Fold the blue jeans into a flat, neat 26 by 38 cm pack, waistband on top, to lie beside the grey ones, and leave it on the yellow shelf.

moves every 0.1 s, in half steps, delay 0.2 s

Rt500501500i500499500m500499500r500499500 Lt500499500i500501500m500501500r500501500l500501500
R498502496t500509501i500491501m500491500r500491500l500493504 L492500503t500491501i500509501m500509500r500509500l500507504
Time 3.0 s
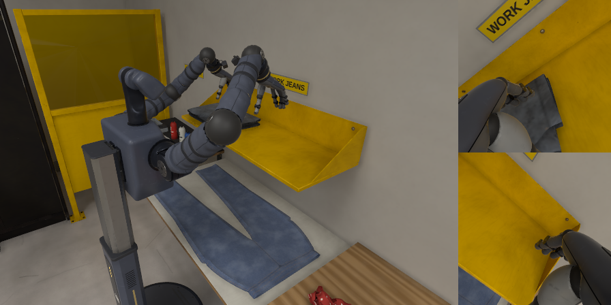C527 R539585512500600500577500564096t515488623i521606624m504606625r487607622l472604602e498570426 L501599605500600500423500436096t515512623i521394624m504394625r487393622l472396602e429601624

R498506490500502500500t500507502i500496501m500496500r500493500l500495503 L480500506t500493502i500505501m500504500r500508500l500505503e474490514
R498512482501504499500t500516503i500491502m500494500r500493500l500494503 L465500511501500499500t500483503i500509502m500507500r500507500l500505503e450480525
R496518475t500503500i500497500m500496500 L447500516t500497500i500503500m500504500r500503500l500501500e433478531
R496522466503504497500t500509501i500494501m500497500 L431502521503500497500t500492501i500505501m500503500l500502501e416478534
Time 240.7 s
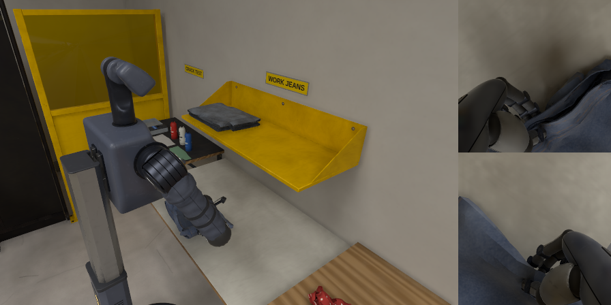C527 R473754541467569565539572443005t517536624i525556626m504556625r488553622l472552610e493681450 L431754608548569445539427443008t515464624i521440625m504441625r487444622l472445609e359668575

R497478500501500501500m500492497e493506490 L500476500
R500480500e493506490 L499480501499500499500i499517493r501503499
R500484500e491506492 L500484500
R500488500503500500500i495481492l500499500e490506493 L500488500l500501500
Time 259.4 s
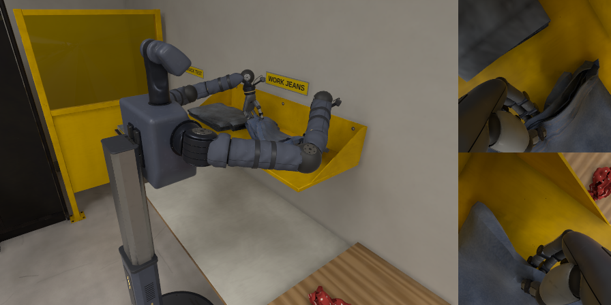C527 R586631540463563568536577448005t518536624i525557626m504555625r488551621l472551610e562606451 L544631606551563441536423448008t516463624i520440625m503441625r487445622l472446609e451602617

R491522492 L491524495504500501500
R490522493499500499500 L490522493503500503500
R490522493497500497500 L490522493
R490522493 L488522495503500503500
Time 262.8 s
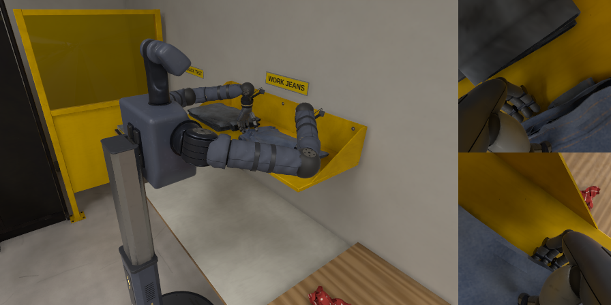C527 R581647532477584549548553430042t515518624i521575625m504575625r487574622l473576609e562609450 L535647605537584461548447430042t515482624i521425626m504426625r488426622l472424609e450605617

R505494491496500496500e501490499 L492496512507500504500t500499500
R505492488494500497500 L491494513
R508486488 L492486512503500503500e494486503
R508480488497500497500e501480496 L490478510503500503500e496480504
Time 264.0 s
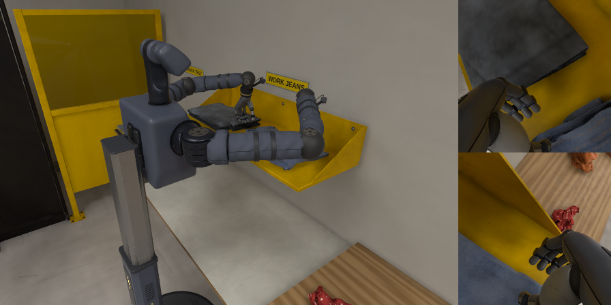C527 R585632527483590540551543425040t515520624i521574625m504574625r487574622l473577609e562591449 L530632611531590470551458425040t515481624i521426626m504426625r488425622l472424609e450590617

hold
R500500500
hold
hold
R499500501 L503500497
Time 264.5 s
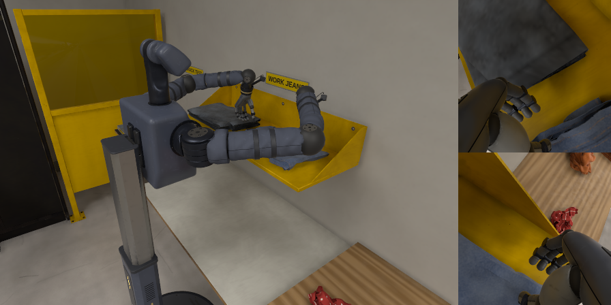C527 R585631527484590540551542425040t515520624i521574625m504574625r487574622l473577609e562590450 L531631611531590470551458425040t515481624i521426626m504426625r488425622l472424609e450588617

R499500504e499492499 L507500495
R498500509e499486507 L511500494
R496500510501500501500e499488507 L514500491
R493502513e499494504 L517502488
R495504514 L519504485499500499500
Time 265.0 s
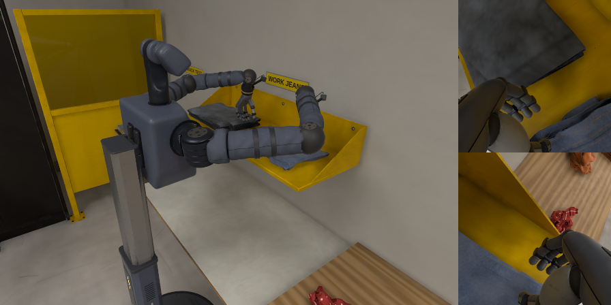C527 R584631528484590540551542425040t515520624i521574625m504574625r487574622l473577609e562588451 L532631610531590470551457425040t515481624i521426626m504426625r488425622l472424609e452588616

R494506516501500501500 L521504484
R492506517 L522506485
R492508517 L522508485499500499500
R494510516501500501500 L519508485
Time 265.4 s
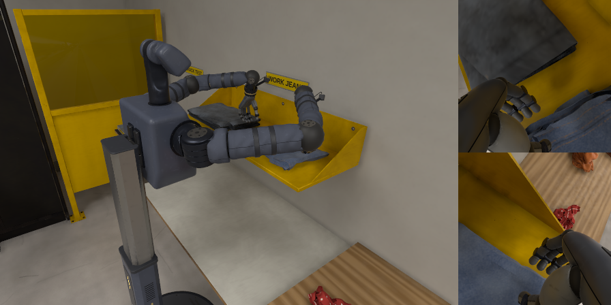C527 R583632531483590541551544426040t515520624i521574625m504574625r487574622l473577609e562588453 L537632607532590469551457426040t515481624i521426626m504426625r488425622l472424609e457589613

R492512514 L518508484499500499500
R491510516503500500500 L518510484
R489512515 L516514482499500499500
R489514515501500501500 L515514484
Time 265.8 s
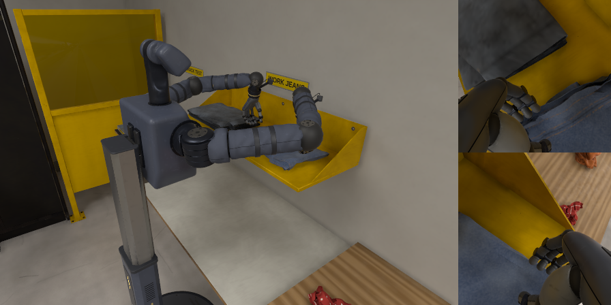C527 R581634535482589541551545426040t515520624i521574625m504574625r487574622l473577609e562589456 L541634603532589468551456426040t515481624i521426626m504426625r488425622l472424609e460590611

R489518515 L514516485499500499500
R491520513501500501500 L512518487
R492522512 L511520488499500499500
R493522510 L510522490
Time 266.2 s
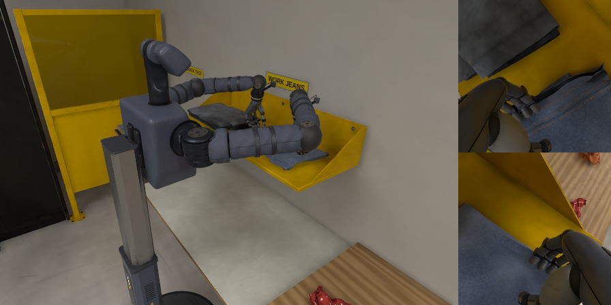C527 R579638538482589542550546427040t515520624i521574625m504574625r487574622l473577609e562591458 L544637600533589467550454427040t515481624i521426626m504426625r488425622l472424609e463592609

R496524504501500501500 L505524494499500499500
R499524499 L500522500e497508503
R505520491 L492518509e486502509
R509514487 L486514515
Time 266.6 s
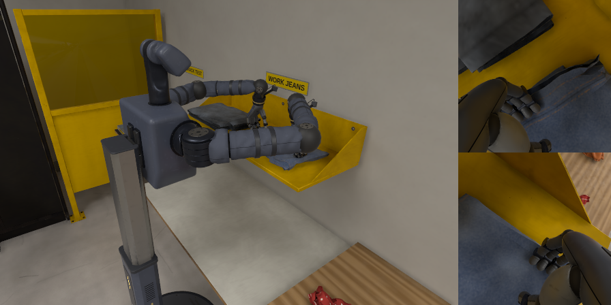C527 R578642540481588543550546427040t515520624i521574625m504574625r487574622l473577609e562593459 L546641598533588467550454427040t515481624i521426626m504426625r488425622l472424609e464594608

R509508484 L487510518
R509504487 L489506517
R508504491m500501501 L491504516m500498501
R505502494m500502501 L492504512i501497500
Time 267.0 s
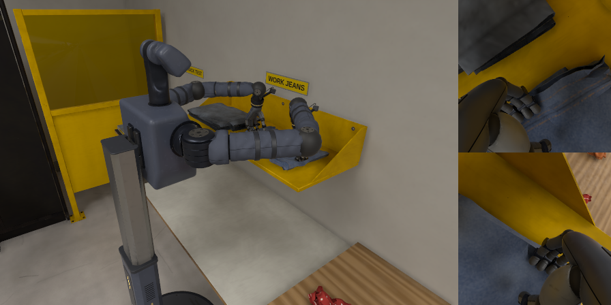C527 R580645537481588543550547427039t515520624i521574625m504573625r487574622l473577609e563595456 L544644600534588467550453427038t515481624i521428625m504427625r488427621l472424609e462595610

L495504509i501496500m500497501r499498501
R501500499 Lr499497501
Li500495501m500496501
Ri501502501m500503501r500502500 Lr500497500
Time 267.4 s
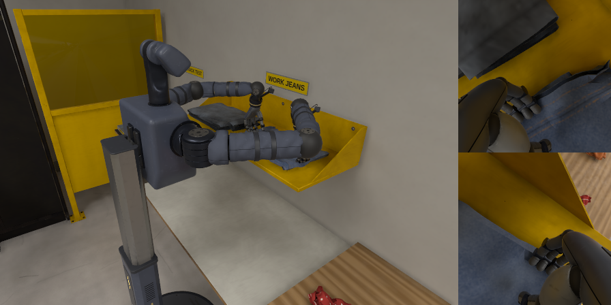C527 R581645536481588544550547427039t515520624i521573625m504573625r488574621l473577609e563595455 L543644602534588466550453427038t515481624i521428625m504428625r488427621l472424609e460595611

Lm500496501
Lm500496501r500497500
R500500503t500496500i500505500m499507500r500505500l500504500 L499502504t500504500i500492500m500492501r500493500l500496500
R501492501t500488500i500516499m499517499r500515500l500512500e500490500 L499496504t500512500i500482499m500482500r500484500l500488500
R503484500501500501500t500484500i500523499m499523499r500521500l500514499e500488497 L499486504499500499500t500516500i500475498m500476499r500478499l501487500
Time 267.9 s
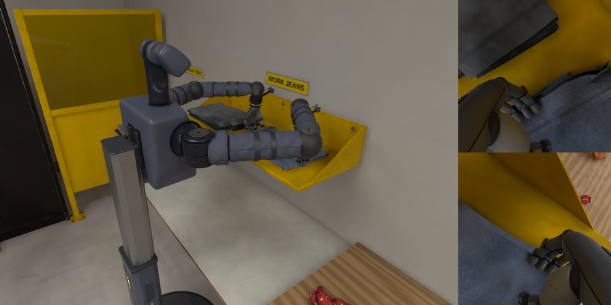C527 R581645535481588543550547427039t515520624i521574626m504574626r488575621l473577609e563595455 L543644602534588466550453427039t515481624i521427625m504427625r487426621l472424609e460595611

R501474499i500521498m500521498r500520499e498484493 L497476503i500477498m500477498r500479498l501491499
R500464497504500501500i500511499m500513498r500510499 L497468500497500497500m501485498r500486498
R497450494506500503500i500497500m501499500r500498500 L496454499496500496500i500503501m500499500r500501500l500497499
R493446490506500505500i500493501m501492501r500493501l500501500 L487446496493500496500i500509502m500508501r500508501l500498500
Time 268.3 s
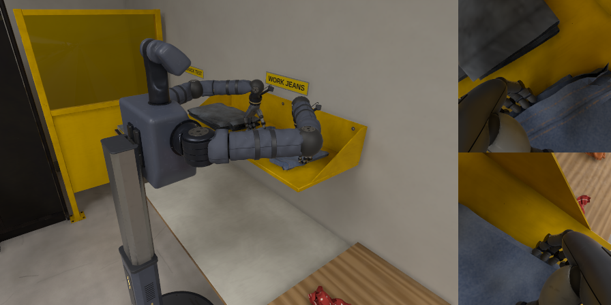C527 R581641535480587544549548427079t515504624i521597624m503598624r488598621l473591608e562592454 L543640603534588466549452427080t515496625i521400624m504401624r487402620l473410609e459593612

R479452481506500505500m500491501 L473454485493500496500i500509502m500510502l500498500
R466462474507500504500i500497501m500495501 L461464477494500495500r500505501
R461472472507500504500 L452476472493500496500i500502500m500503500
R459480470509500505500 L451482471491500495500e456498524
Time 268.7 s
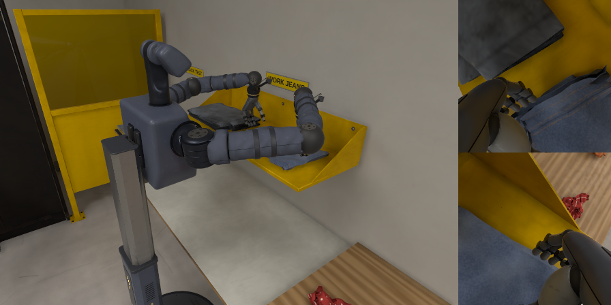C527 R578631533478585548548553430074t515503624i521592625m504592625r488592622l473592608e562589449 L539630601537585462548447430075t515497624i521408626m504407625r487407621l473408608e454591615

R459490468507498507500 L449492469491500495500e454498523
R458498466506498505500 L448496468493500496500
R458500466506500505500 L448498468493500496500
R456498468507500507500 L451498468491502495500
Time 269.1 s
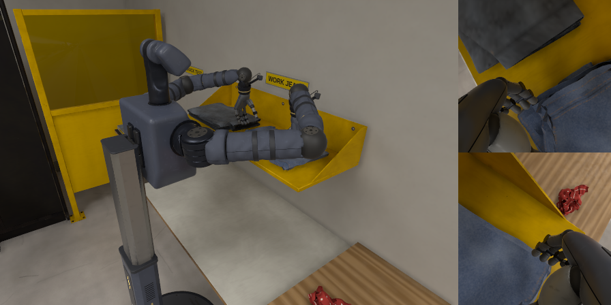C527 R570627527475581553546558433073t515503624i521591626m504591625r488592622l473592608e561589441 L530627595540581458546442433073t515497624i521409625m504409625r488409622l473407608e447590619

R456498468507500507500 L451500468493502496500
R456500468506500505500 L449500469493500496500
R462502470504500504500 L455502472493500496500
R469500477504500504500 L462500476
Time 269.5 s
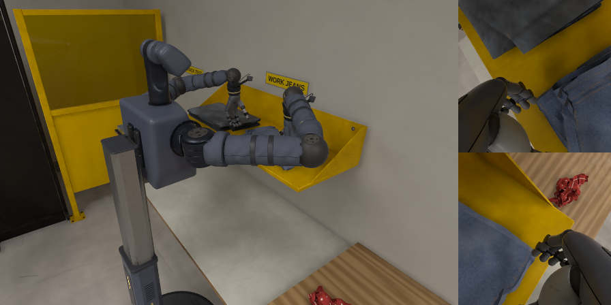C527 R561627520472577557544563436073t515503624i521591626m504591625r488592622l473592608e559591432 L519627588543577454543437435073t515497624i521409625m504409625r488409622l473407608e438592622

R477500484 L474500481496500499500
R484502488503498503500 L484500488
L491502495
R499500499
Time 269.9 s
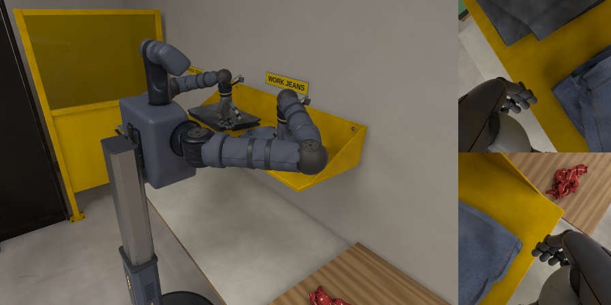C527 R553627515470575560542566438073t515503624i521591626m504591625r488592622l473592608e557592424 L510627582546574451542434438073t515497624i521409625m504409625r488409622l473407608e431594624

hold
hold
B496500500
B485500500
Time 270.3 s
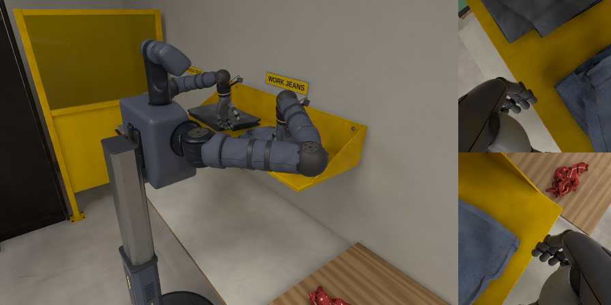C527 R553627514470574560542567439073t515503624i521591626m504591625r488592622l473592608e557592424 L509627582545574451542433438073t515497624i521409625m504409625r488409622l473407608e430594624

R497498497 B470500500
B456500501
B448500501
B445500501
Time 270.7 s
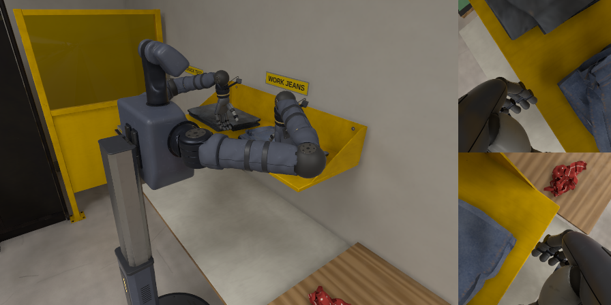C527 R548628510469574560541567438073t515503624i521591626m504591625r488592622l473592608e547592417 L505628578544574450543433439073t515497624i521409625m504409625r488409622l473407608e421594617

L490494493 B447500501
B456500501
B469500501
B485500500
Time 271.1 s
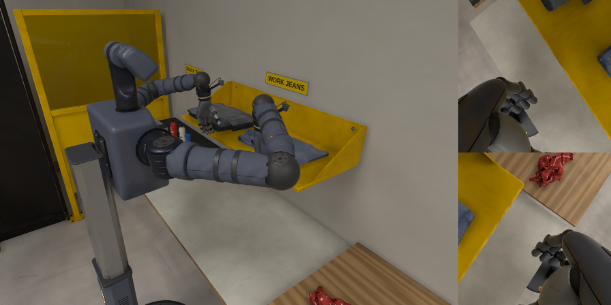C527 R525626494470574560543567439073t515503624i521591626m504591625r488592622l473592608e530592404 L482626562546574451542433438073t515497624i521409625m504409625r488409622l473407608e403594604

hold
hold
hold
hold
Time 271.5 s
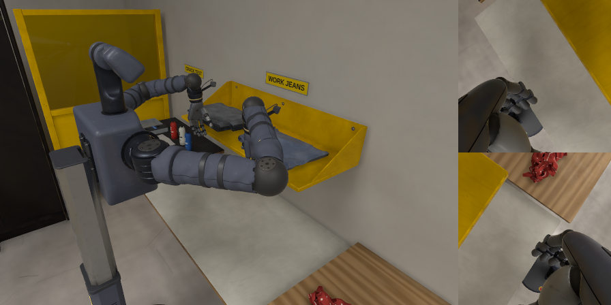C527 R522627492470574560542567439073t515503624i521591626m504591625r488592622l473592608e527592402 L479627559546574451542433438073t515497624i521409625m504409625r488409622l473407608e400594602

hold
hold
hold
hold
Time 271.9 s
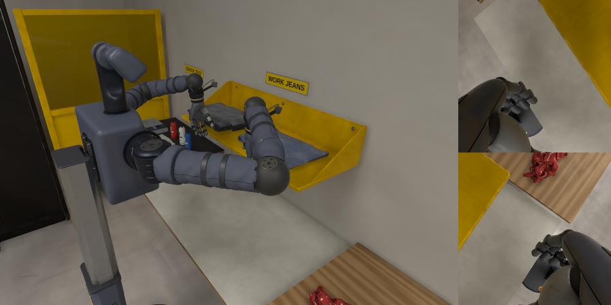C527 R522627492469574560542567439073t515503624i521591626m504591625r488592622l473592608e527592402 L479627559545574451542433438073t515497624i521409625m504409625r488409622l473407608e400594602

hold
hold
hold
hold
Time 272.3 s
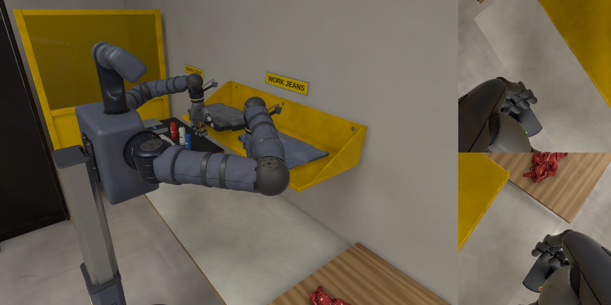C527 R523627492469574560542567439073t515503624i521591626m504591625r488592622l473592608e527592401 L480627560545574451542433438073t515497624i521409625m504409625r488409622l473407608e400594602

hold
hold
hold
hold
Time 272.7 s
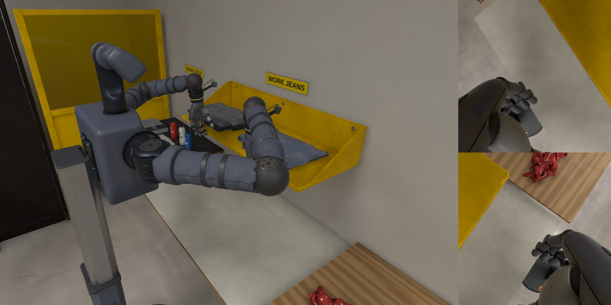C527 R522627492470574560542567439073t515503624i521591626m504591625r488592622l473592608e527592401 L479627559545574451542433438073t515497624i521409625m504409625r488409622l473407608e400594602

hold
hold
hold
hold
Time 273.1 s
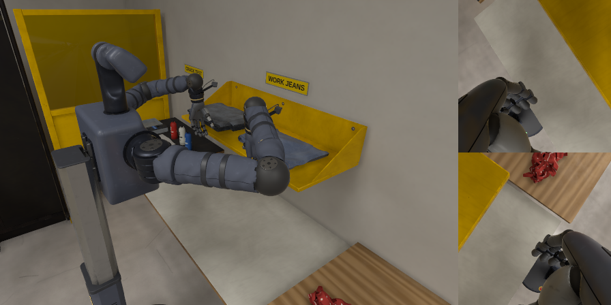C527 R523627492469574560542567439073t515503624i521591626m504591625r488592622l473592608e527592401 L480627560545574451542433438073t515497624i521409625m504409625r488409622l473407608e400594602

done
